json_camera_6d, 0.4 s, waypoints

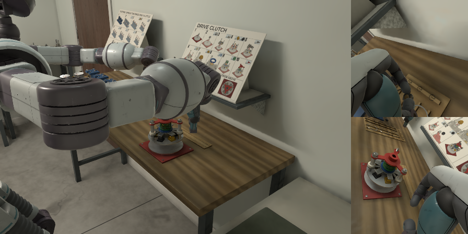R 61 40 1079, 0 91 42, 2 -42 91, 15, tips 24 33 133, 26 84 135, 9 55 92. L -129 -160 1736, 0 90 44, 17 43 -89, 4, tips 24 -40 133, 27 -72 135, 9 -56 78. Base. Camera 702, 0 -91 -42
{"right": {"position": [0.061, 0.040, 1.079], "rotation": [-1.000, -0.005, 0.023, 0.023, -0.420, 0.907], "gripper": 0.015, "thumb": [0.024, 0.033, 0.133], "index": [0.026, 0.084, 0.135], "middle": [0.009, 0.055, 0.092]}, "left": {"position": [-0.129, -0.160, 1.736], "rotation": [0.986, -0.070, 0.151, 0.166, 0.433, -0.886], "gripper": 0.004, "thumb": [0.024, -0.040, 0.133], "index": [0.027, -0.072, 0.135], "middle": [0.009, -0.056, 0.078]}, "base": [0.000, 0.000, 0.000]}

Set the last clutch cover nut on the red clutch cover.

{"right": {"position": [0.061, 0.040, 1.079], "rotation": [-1.000, -0.004, 0.023, 0.023, -0.420, 0.907], "gripper": 0.016, "thumb": [0.024, 0.034, 0.133], "index": [0.026, 0.084, 0.135], "middle": [0.009, 0.055, 0.092]}, "left": {"position": [-0.123, -0.146, 1.571], "rotation": [0.998, 0.037, -0.050, -0.061, 0.429, -0.901], "gripper": 0.000, "thumb": [0.025, -0.044, 0.131], "index": [0.028, -0.069, 0.134], "middle": [0.009, -0.056, 0.079]}, "base": [0.000, 0.000, 0.000]}
